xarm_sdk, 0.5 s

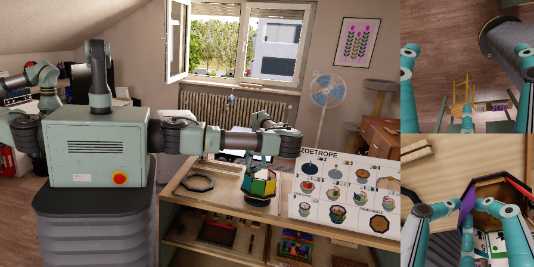R 303 -577 1010, 7 3 -100, -92 -38 -8, 20, tips 0 -19 147, 15 10 145, -15 10 146. L 355 280 1162, 0 0 -100, 0 -100 0, 142, tips 0 82 147, 71 -41 147, -71 -41 147. Base. Camera -808 -203 1588, 93 -11 -34, -10 -99 6
right.set_servo_cartesian([302.9, -577.2, 1010.3, -175.5, -0.2, -67.7])
right.set_gripper_position(120)
right.move_thumb(0.0, -19.2, 146.5)
right.move_index(14.6, 9.7, 145.4)
right.move_middle(-14.5, 9.6, 146.3)
left.set_servo_cartesian([355.2, 279.8, 1161.7, 180.0, 0.1, 0.0])
left.set_gripper_position(850)
left.move_thumb(0.0, 82.0, 146.6)
left.move_index(71.1, -41.1, 146.5)
left.move_middle(-71.1, -41.0, 146.5)
base.move(0.0, 0.0, 0.0)

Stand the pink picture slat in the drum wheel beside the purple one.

right.set_servo_cartesian([303.6, -576.4, 1037.9, -178.7, -0.2, -67.6])
right.set_gripper_position(134)
right.move_thumb(0.0, -20.0, 146.1)
right.move_index(16.6, 9.7, 146.4)
right.move_middle(-17.0, 9.7, 146.4)
left.set_servo_cartesian([355.1, 279.8, 1161.7, 180.0, 0.1, 0.0])
base.move(0.0, -0.2, 0.0)
